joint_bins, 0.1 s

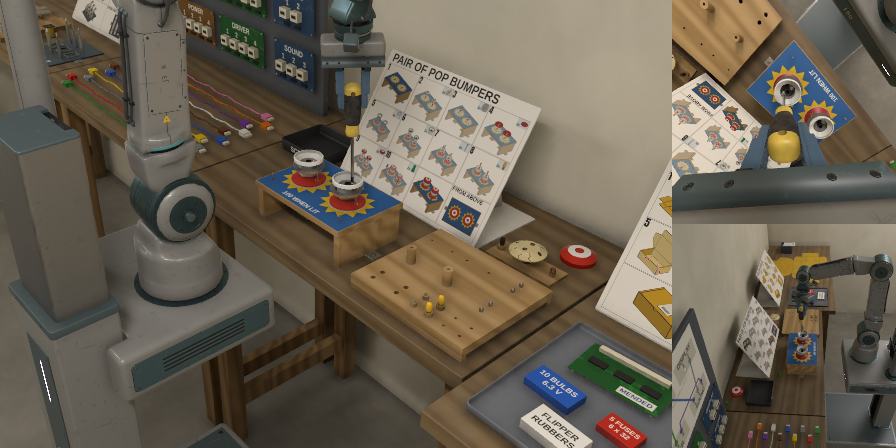R joints 5 -5 -3 111 1 71 121, 419 -48 267, 4 2 -100, -77 63 -2, 31. Torso joints 510. Base. Camera -474 -1009 821, 56 63 -53, 75 -66 1

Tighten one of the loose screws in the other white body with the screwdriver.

128 127 128 127 128 129 130 50 128 128 128 128
